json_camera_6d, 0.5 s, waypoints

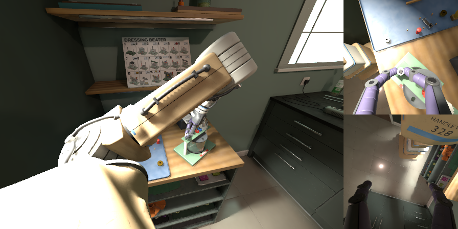R 307 199 -57, 0 86 52, -49 -45 75, 126, tips 0 -74 146, 0 74 147. L 76 99 623, -34 79 50, 6 -52 85, 10, tips 0 14 145, 0 -13 147. Base. Head 61 31. Camera 567, 0 -86 -52
{"right": {"position": [0.307, 0.199, -0.057], "rotation": [-0.873, 0.253, -0.418, -0.489, -0.451, 0.747], "gripper": 0.126, "thumb": [0.000, -0.074, 0.146], "index": [0.000, 0.074, 0.147]}, "left": {"position": [0.076, 0.099, 0.623], "rotation": [-0.938, -0.322, -0.132, 0.057, -0.516, 0.854], "gripper": 0.010, "thumb": [0.000, 0.014, 0.145], "index": [0.000, -0.013, 0.147]}, "base": [0.000, 0.000, 0.000], "head": [1.060, 0.543]}

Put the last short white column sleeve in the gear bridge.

{"right": {"position": [0.306, 0.199, -0.057], "rotation": [-0.873, 0.253, -0.418, -0.489, -0.452, 0.747], "gripper": 0.126, "thumb": [0.000, -0.074, 0.146], "index": [0.000, 0.074, 0.147]}, "left": {"position": [0.076, 0.102, 0.625], "rotation": [-0.938, -0.322, -0.132, 0.057, -0.516, 0.854], "gripper": 0.000, "thumb": [0.000, 0.004, 0.141], "index": [0.000, 0.002, 0.140]}, "base": [0.000, 0.000, 0.000], "head": [1.060, 0.540]}
